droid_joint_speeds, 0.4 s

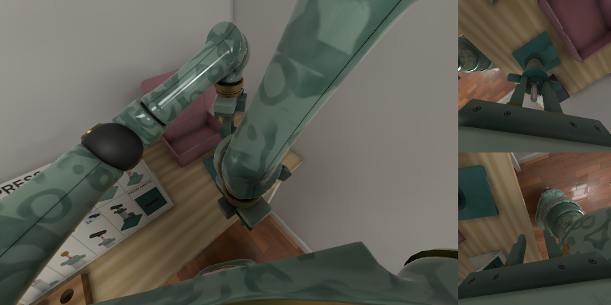R joints 152 -8 -135 139 125 -24 172, 252 -58 987, -1 0 -100, -90 -44 1, 36. L joints 81 -10 -58 67 123 -151 -165, 487 -78 1048, 0 0 -100, 91 -41 0, 31. Torso joints 339. Base. Camera 141 -14 1369, 61 -11 -78, -18 -98 0

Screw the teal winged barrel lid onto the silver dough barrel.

[0.00, 0.00, 0.00, 0.00, 0.00, 0.00, 0.00, 0.67, -0.01, 0.00, 0.00, 0.02, -0.02, 0.00, 0.01, 0.56, 0.000, 0.000, 0.000, 0.000]
